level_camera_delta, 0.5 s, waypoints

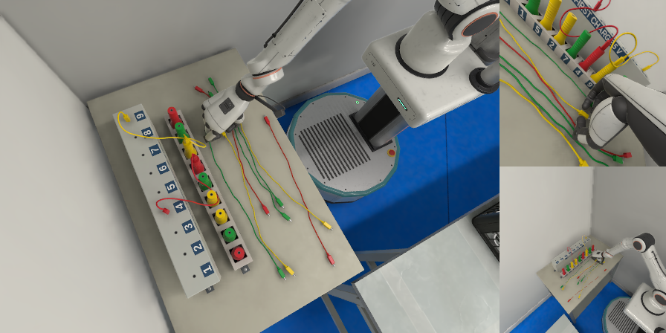R -29 891 408, -8 99 7, -82 -2 -58, 8, tips 25 45 155, 25 88 157, 9 62 105, -14 57 94, -30 55 85. Base. Camera 891, 7 95 31, 100 -7 0

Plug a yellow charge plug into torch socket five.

R500502500500500500492t500505500i501492500m500500501r500500500l500501499 B500500500
